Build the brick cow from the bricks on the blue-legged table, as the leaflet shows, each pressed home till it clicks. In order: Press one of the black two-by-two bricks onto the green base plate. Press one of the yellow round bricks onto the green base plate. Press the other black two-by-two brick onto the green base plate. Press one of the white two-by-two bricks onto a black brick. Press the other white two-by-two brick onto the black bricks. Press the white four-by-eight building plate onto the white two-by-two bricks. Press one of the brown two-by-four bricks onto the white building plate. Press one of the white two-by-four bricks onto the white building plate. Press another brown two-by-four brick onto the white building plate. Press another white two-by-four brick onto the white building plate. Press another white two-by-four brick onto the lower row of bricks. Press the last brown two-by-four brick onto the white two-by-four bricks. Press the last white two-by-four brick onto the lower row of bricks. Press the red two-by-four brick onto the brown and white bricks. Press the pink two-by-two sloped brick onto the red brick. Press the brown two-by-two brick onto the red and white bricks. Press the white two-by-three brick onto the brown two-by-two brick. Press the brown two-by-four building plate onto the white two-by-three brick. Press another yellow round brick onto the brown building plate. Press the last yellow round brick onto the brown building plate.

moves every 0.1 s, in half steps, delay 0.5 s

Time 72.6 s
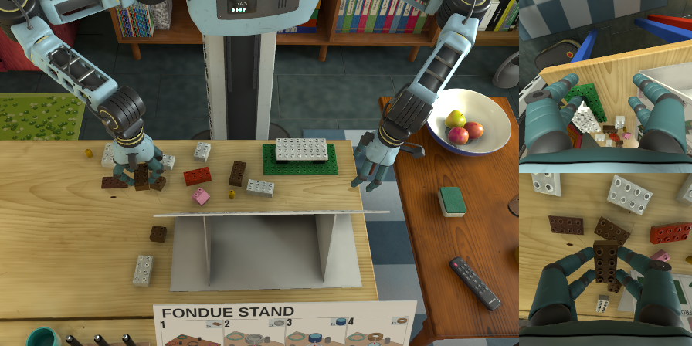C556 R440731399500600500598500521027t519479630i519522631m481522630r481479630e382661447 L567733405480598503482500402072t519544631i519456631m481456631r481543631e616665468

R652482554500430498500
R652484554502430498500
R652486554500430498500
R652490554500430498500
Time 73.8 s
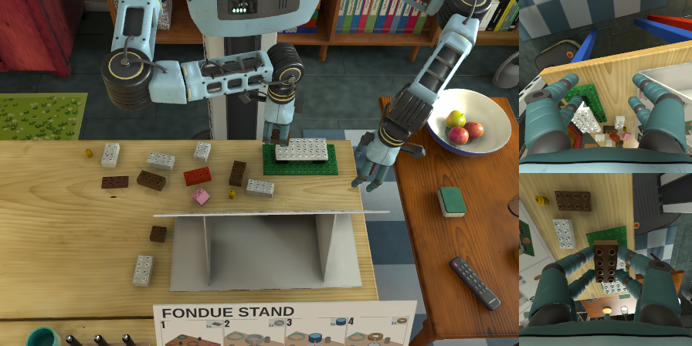C556 R518725425499600500512500599027t519479630i519522631m481522630r481479630e444667410 L567733405480598503482500402072t519544631i519456631m481456631r481543631e616666468

R500504500500500498500
hold
hold
hold
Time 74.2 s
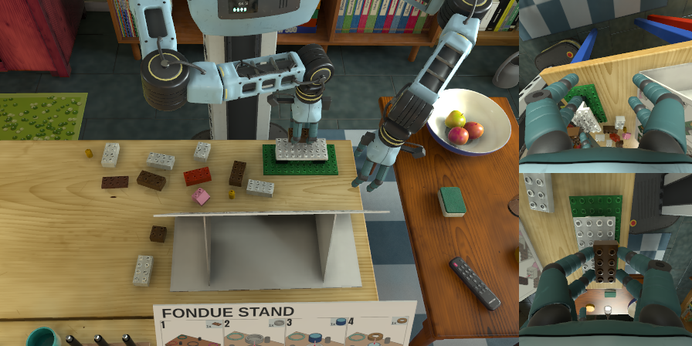C556 R532730429499600500498500600027t519479630i519522631m481522630r481479630e458670412 L568733405479598503482500402072t519544631i519456631m481456631r481543631e616665468

hold
hold
R496500502
R494500500
hold
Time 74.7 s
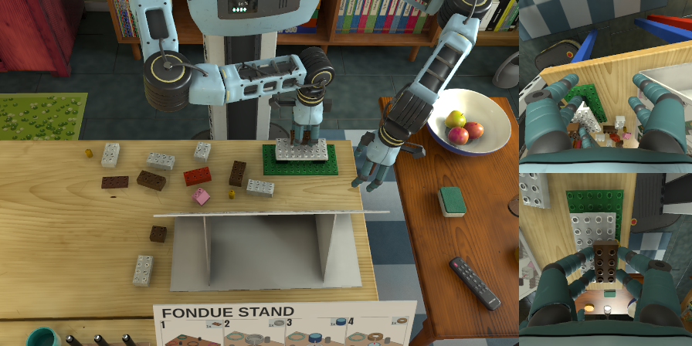C556 R532732429500600500498500600027t519479630i519522631m481522630r481479630e458670412 L567733405479598503482500402072t519544631i519456631m481456631r481543631e616665468

hold
R498498502
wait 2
R498500502t500513495i500478492m500479492r500521492
R498502502t500521491i500467484m500468484r500532484
